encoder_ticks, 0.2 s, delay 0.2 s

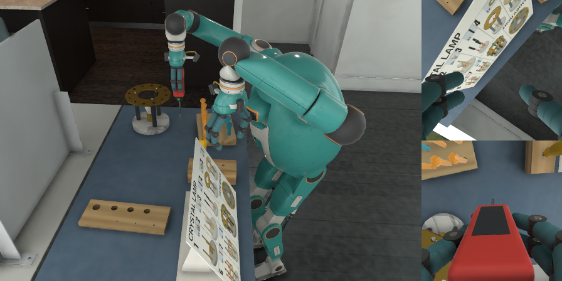R joints 116 60 -66 102 113 -103 2, 429 -125 332, -1 1 -100, 34 94 0, 36, tips 0 -26 145, 12 27 146, -12 27 146. L joints 127 92 -76 97 -63 115 -125, 399 356 413, 1 0 -100, -96 -28 -1, 60, tips 0 39 145, 12 -38 146, -12 -38 146. Torso joints 457. Base. Camera 659 1011 933, -24 -76 -60, -96 29 2
3363,2731,1301,3203,3334,873,2065,36,0,-26,145,12,27,146,-12,27,146,3488,3092,1182,3150,1334,3351,628,60,0,39,145,12,-38,146,-12,-38,146,457,0,0,2048

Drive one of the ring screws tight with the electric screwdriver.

3389,2826,1231,3056,3313,837,1824,21,0,1,134,12,4,139,-12,6,140,3490,3093,1183,3150,1334,3353,628,60,0,39,145,12,-38,146,-12,-38,146,456,0,0,2048
